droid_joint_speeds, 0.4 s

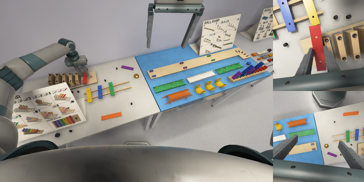R joints 112 31 -89 112 -68 95 -99, 511 -107 1268, 0 0 -100, 0 100 0, 128. L joints 63 47 -75 72 74 -80 35, 672 423 874, -1 0 -100, -19 98 0, 32. Torso joints 829. Base. Head 1 58. Camera 125 3 1539, 52 1 -85, 2 -100 0

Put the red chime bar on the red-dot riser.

[0.00, 0.00, 0.00, 0.00, 0.00, 0.00, 0.00, 0.00, 0.00, -0.03, -0.02, -0.23, 0.04, 0.08, -0.02, 0.76, 0.000, 0.000, 0.000, 0.000, 0.00, 0.00]
